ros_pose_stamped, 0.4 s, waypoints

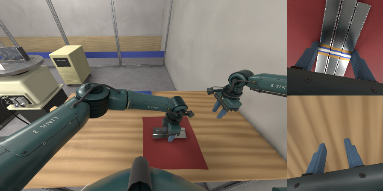R 463 -399 101, 0 -1 -100, 100 -2 0, 36. L 401 -143 21, 1 0 -100, -100 2 -1, 62. Base. Camera 114 -2 528, 76 -2 -65, -3 -100 0
right_pose: {position: {x: 0.4631, y: -0.3990, z: 0.1012}, orientation: {x: 0.716, y: 0.699, z: -0.004, w: 0.001}}
right_gripper: {position: 0.0356}
left_pose: {position: {x: 0.4010, y: -0.1425, z: 0.0210}, orientation: {x: -0.700, y: 0.714, z: -0.004, w: 0.005}}
left_gripper: {position: 0.0618}
base: {forward: 0.0000, left: 0.0000, turn_left: 0.000}

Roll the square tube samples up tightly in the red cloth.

right_pose: {position: {x: 0.4604, y: -0.3970, z: 0.1010}, orientation: {x: 0.709, y: 0.705, z: -0.007, w: -0.002}}
left_pose: {position: {x: 0.3998, y: -0.1423, z: 0.0236}, orientation: {x: -0.697, y: 0.717, z: -0.004, w: 0.005}}
left_gripper: {position: 0.0707}
